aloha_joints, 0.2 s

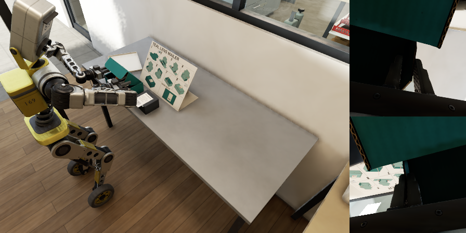R joints 68 20 -115 116 -21 -106 113, 460 -58 901, 99 -7 -14, 7 100 4, 2. L joints 56 46 -105 127 -36 -89 106, 450 153 902, 99 2 -14, -3 100 -3, 20. Torso joints 389. Base. Camera -65 -1068 1791, 45 49 -74, 74 -67 0
[0.985, 0.808, -1.838, 2.222, -0.626, -1.560, 1.856, 0.18, 1.182, 0.358, -1.999, 2.022, -0.362, -1.848, 1.975, 0.02, 0.389, 0.000, 0.000, 0.000]

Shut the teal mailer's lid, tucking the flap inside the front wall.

[0.963, 0.870, -1.905, 2.346, -0.703, -1.616, 1.824, 0.18, 1.181, 0.357, -1.999, 2.019, -0.359, -1.847, 1.974, 0.00, 0.389, 0.000, 0.000, 0.000]
